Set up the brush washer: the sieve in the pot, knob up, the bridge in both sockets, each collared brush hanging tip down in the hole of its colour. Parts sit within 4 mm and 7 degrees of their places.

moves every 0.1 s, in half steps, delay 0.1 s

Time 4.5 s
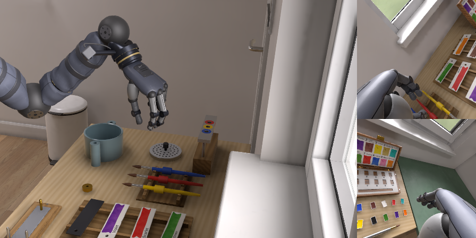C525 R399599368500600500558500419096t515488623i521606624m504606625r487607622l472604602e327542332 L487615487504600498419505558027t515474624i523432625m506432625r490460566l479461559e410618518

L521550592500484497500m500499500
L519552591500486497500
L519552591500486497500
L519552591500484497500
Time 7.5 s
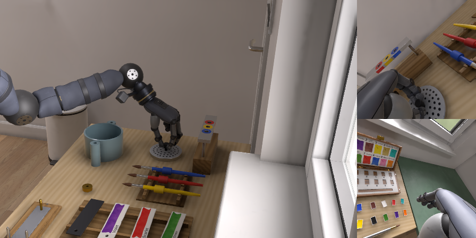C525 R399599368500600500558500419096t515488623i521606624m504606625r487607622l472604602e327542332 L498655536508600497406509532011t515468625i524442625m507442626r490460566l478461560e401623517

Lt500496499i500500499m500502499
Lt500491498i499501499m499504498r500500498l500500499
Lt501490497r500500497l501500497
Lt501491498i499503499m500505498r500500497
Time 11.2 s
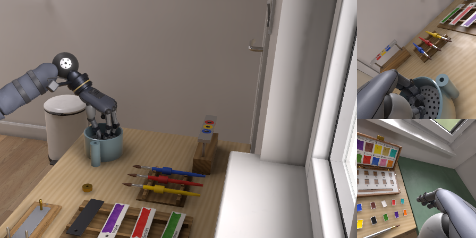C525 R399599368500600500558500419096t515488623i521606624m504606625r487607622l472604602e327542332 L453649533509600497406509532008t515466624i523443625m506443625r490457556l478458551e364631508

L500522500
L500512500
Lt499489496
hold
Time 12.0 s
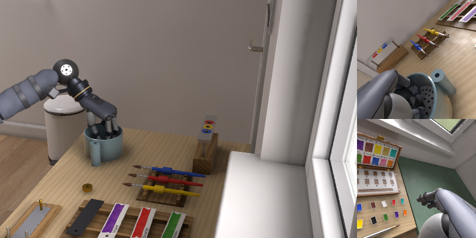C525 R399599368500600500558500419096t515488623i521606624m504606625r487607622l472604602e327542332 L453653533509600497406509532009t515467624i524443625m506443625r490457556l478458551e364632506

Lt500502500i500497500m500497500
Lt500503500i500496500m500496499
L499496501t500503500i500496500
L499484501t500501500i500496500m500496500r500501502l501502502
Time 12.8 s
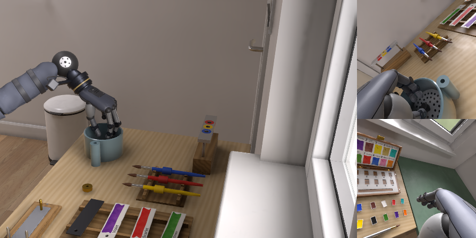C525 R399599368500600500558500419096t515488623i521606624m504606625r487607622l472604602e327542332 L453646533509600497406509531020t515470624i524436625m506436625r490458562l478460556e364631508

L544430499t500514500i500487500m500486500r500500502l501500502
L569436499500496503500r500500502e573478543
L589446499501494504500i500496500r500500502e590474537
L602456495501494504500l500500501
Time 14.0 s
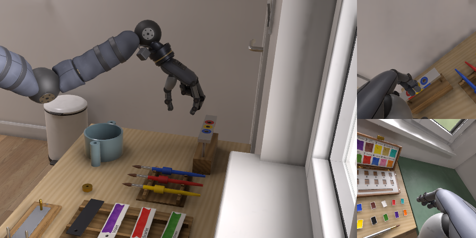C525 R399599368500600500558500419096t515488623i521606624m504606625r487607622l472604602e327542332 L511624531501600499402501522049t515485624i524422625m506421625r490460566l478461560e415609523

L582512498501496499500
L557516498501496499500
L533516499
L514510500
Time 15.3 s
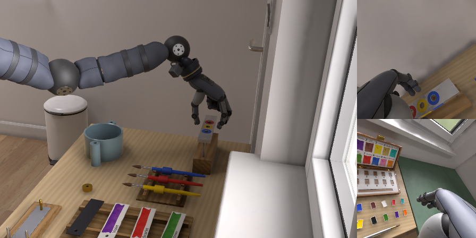C525 R399599368500600500558500419096t515488623i521606624m504606625r487607622l472604602e327542332 L528634530500600500402500519047t515484624i524423625m506422625r490460566l478461560e429601518

L500512500t500496500i500505500m500505500
Lt500496500i500504500m500505500
Lt500496500i500505500m500505500
Lt500496500i500504500m500505500
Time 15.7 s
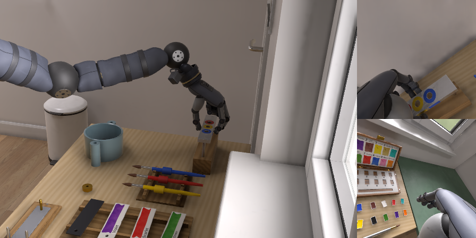C525 R399599368500600500558500419096t515488623i521606624m504606625r487607622l472604602e327542332 L528638530500600501402500519034t515479624i524430625m506429625r490460566l478461560e429602518

Lt500501500i500502500m500501500
Lt501492498i500503499m500504498l501500499
Lt501484496i499507498m500507497r500500497l501500497
Lt502477494i499509497m500510496
Lt502479494r500500497l501500497
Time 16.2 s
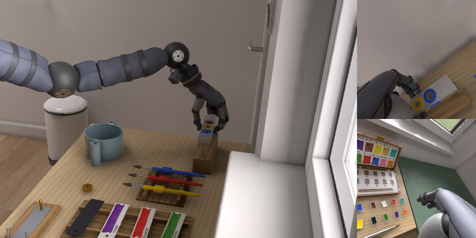C525 R399599368500600500558500419096t515488623i521606624m504606625r487607622l472604602e327542332 L528638530500600501402500519030t515476624i524432625m506432625r490460564l479461558e429602518

Lt502479494i499510497m499511496r500500497l501500498
Ll500500498
L497496500r500500497l500500498
hold
Lr500499497l500499498
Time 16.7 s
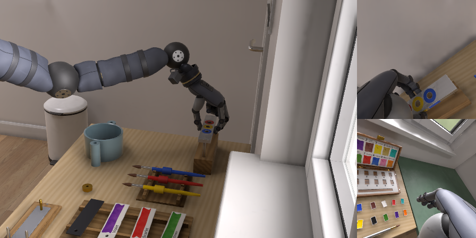C525 R399599368500600500558500419096t515488623i521606624m504606625r487607622l472604602e327542332 L528638530500600501402500519029t515476624i524432625m506432625r490460560l479461554e429603518

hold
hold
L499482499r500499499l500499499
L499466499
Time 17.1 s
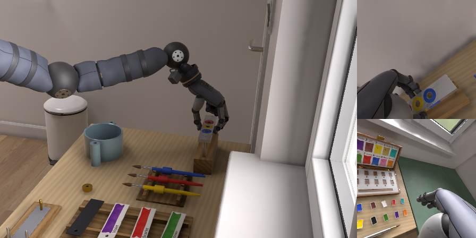C525 R399599368500600500558500419096t515488623i521606624m504606625r487607622l472604602e327542332 L527638530500600500402500519029t515476624i524432625m506432625r490459557l479460552e428603518

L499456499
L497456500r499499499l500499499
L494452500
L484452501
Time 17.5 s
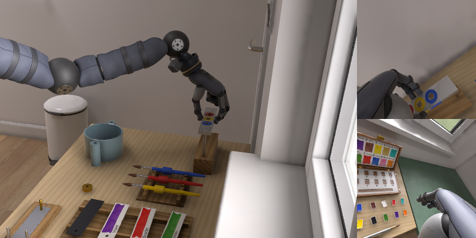C525 R399599368500600500558500419096t515488623i521606624m504606625r487607622l472604602e327542332 L527629530501600500402500519029t515475624i524432625m506432625r490458556l478458551e429600519

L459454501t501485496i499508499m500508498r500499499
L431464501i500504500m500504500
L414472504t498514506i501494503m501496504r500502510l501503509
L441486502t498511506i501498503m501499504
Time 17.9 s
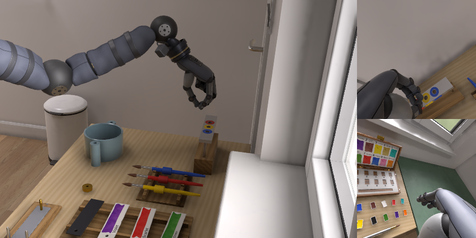C525 R399599368500600500558500419096t515488623i521606624m504606625r487607622l472604602e327542332 L517620531501600501402501519000t517455619i523443623m506444622r490457556l478458551e424603522

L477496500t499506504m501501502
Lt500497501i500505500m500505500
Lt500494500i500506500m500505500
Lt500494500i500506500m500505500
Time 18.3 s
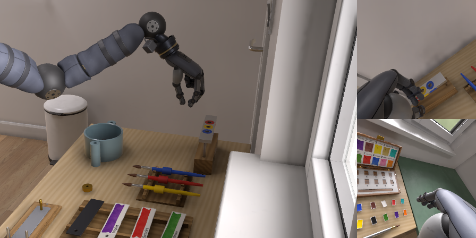C525 R399599368500600500558500419096t515488623i521606624m504606625r487607622l472604602e327542332 L512618531501600501402501519005t515463625i524442626m506445625r490459566l479461560e419606523

Lt500495500i500506500m500504500
L503500500t500498500i500503500m500499500
L513506499t500507501i501493501m500491501
L521512499t500517500i501482500m500483500
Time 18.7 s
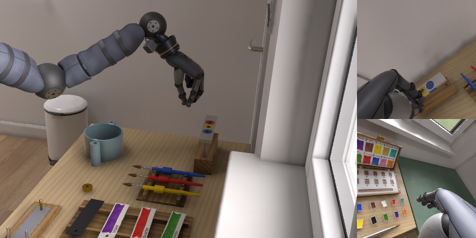C525 R399599368500600500558500419096t515488623i521606624m504606625r487607622l472604602e327542332 L512619531500600500402500519000t515459625i524448626m507447626r490459566l479461560e419606523

L525514500t500522500i501477500m500481500
L525514500499498499500t500519499i499486499m500483499
L524514499i499490499
L527512499m500495500
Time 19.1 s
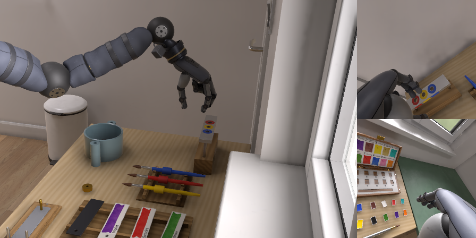C525 R399599368500600500558500419096t515488623i521606624m504606625r487607622l472604602e327542332 L517622531500600500402501518042t515482625i524426626m507425625r490459566l479461560e423604522

L527512499
L525514500
L525514500
L524512499500498500500
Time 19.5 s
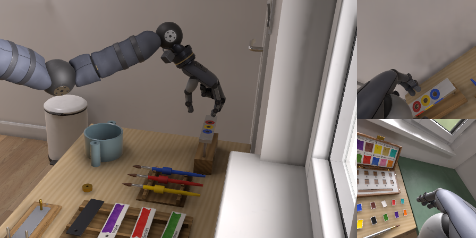C525 R399599368500600500558500419096t515488623i521606624m504606625r487607622l472604602e327542332 L523625530500600500402501518048t515485624i524422625m507422625r490459566l479461560e426602521

L523510497
L518508499
L508506500
hold
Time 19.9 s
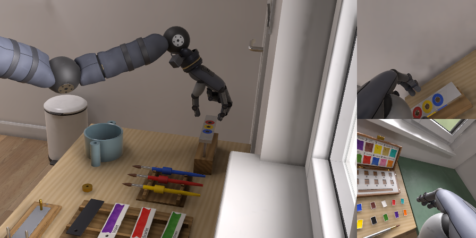C525 R399599368500600500558500419096t515488623i521606624m504606625r487607622l472604602e327542332 L528627530500600500402500517048t515485624i524422625m507422625r490459566l479461560e430600519

hold
hold
L501514499
L501530499
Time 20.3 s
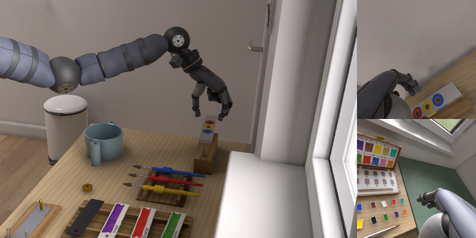C525 R399599368500600500558500419096t515488623i521606624m504606625r487607622l472604602e327542332 L528627530501600500402501517048t515485624i524422625m507422625r490459566l479461560e430600519

L501536499
L500534500t500494500i500504500m500505500
L500528500499500499500t500493500i500505500
L500522500i500505500m500506500
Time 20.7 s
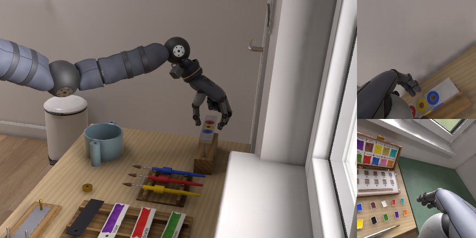C525 R399599368500600500558500419096t515488623i521606624m504606625r487607622l472604602e327542332 L528635530500600500402501517043t515482624i524424625m507425626r490459566l479461560e429602518

L500512500t500496500i500505500m500505500
Lt500496500i500505500m500506500
Lt500501500i500505500m500506500
Li500505500m500501500
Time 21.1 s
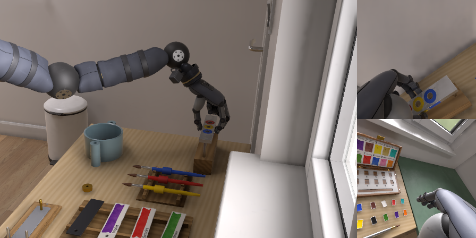C525 R399599368500600500558500419096t515488623i521606624m504606625r487607622l472604602e327542332 L528637530501600499402501517032t515478625i524430625m507431626r490459566l479461560e429603517

Li500506500
Lt500498500i500501500m500502500
Lt501490498i499503499m500506498r500500499l500500499
Lt501482496i499507498m499509497r500500497l501500497
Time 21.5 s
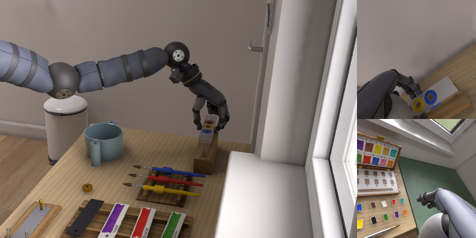C525 R399599368500600500558500419096t515488623i521606624m504606625r487607622l472604602e327542332 L528637530501600499402501517032t515479625i524433626m507432626r490459566l479461560e429603517

Lt502477494i498511497m499511496
Lm499511496r500500497l501499497
Li499512496m500512495r500500497
Ll500500498
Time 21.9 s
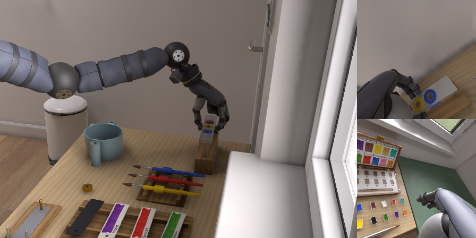C525 R399599368500600500558500419096t515488623i521606624m504606625r487607622l472604602e327542332 L528637530501600499402501517029t515477624i523433626m506433625r490459562l479460556e429603517

Lr500500497l500500498
hold
Lt501478494i498511497m499511496r500499497l500499498
hold
L499488499r500499498l500499498
